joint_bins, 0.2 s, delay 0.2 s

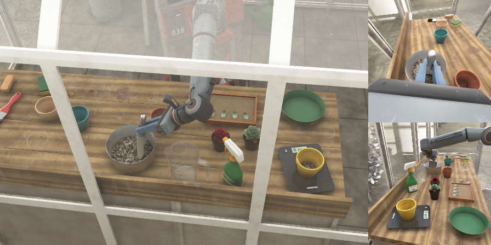R joints 28 52 52 -54 88 -62, 620 -541 159, -46 -67 -58, -73 66 -18, 18. Torso joints 567. Camera 1729 -768 1522, -60 22 -77, 38 92 -4

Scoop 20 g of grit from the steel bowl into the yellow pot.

141 113 143 156 106 114 0 128
